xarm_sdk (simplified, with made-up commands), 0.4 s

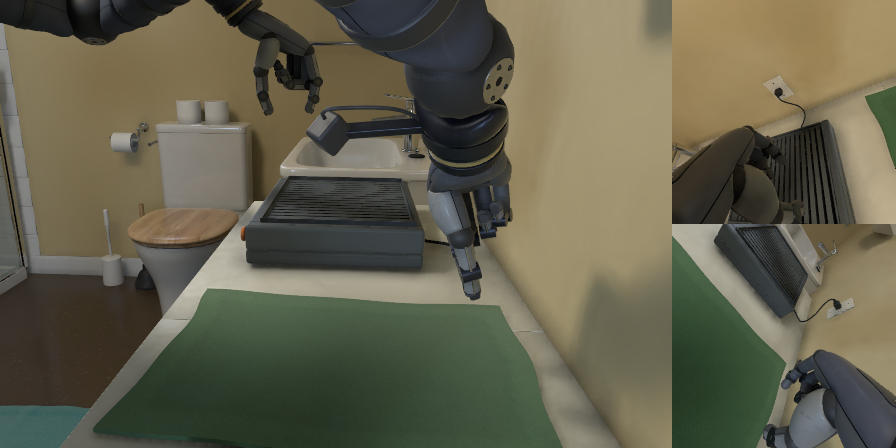R 469 -484 122, 18 -19 -97, 74 67 0, 31, tips 15 14 125, 15 77 126, 6 43 74, -10 40 66, -21 39 60. L 541 -110 252, 2 -2 -100, -93 38 -2, 31, tips 15 -14 125, 15 -77 125, 6 -43 74, -10 -40 66, -21 -39 60. Camera 53 -752 314, 64 71 -29, 74 -67 1
right.set_servo_cartesian([468.9, -484.1, 122.1, 179.7, 14.9, 132.0])
right.set_gripper_position(272)
right.move_thumb(15.2, 14.5, 124.7)
right.move_index(15.5, 77.0, 125.5)
right.move_middle(6.2, 43.4, 74.4)
right.move_ring(-9.7, 39.9, 66.3)
right.move_little(-21.5, 39.1, 59.7)
left.set_servo_cartesian([541.4, -109.8, 252.2, -178.6, -0.4, -112.1])
left.set_gripper_position(272)
left.move_thumb(15.2, -14.5, 124.7)
left.move_index(15.4, -77.0, 125.5)
left.move_middle(6.0, -43.4, 74.0)
left.move_ring(-9.7, -39.9, 66.2)
left.move_little(-21.4, -39.1, 59.7)

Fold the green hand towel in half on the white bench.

right.set_servo_cartesian([476.7, -488.2, 117.7, 179.9, 13.4, 132.0])
right.set_gripper_position(211)
right.move_thumb(15.2, 19.0, 123.7)
right.move_index(15.5, 71.3, 124.5)
right.move_middle(6.2, 43.4, 74.3)
right.move_ring(-9.8, 39.9, 66.1)
right.move_little(-21.3, 39.1, 59.7)
left.set_servo_cartesian([494.8, -138.8, 235.0, -177.2, -0.4, -129.0])
left.set_gripper_position(193)
left.move_thumb(15.2, -21.0, 123.7)
left.move_index(15.5, -69.3, 124.5)
left.move_middle(6.0, -43.4, 73.9)
left.move_ring(-9.8, -40.0, 66.0)
left.move_little(-21.3, -39.1, 59.6)
